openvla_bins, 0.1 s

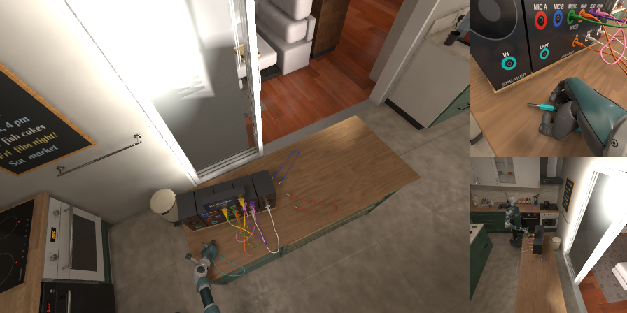R -170 548 1306, -26 12 96, 70 -66 28, 14, tips 17 26 106, 17 68 108, 6 43 74, -10 40 66, -22 39 60. Base. Camera 2213, -14 -52 -84

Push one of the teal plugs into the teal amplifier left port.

128 128 129 128 128 128 38 128 128 128 128 128 128 128 128 128 128 128 128 128 128 128 128 128 128
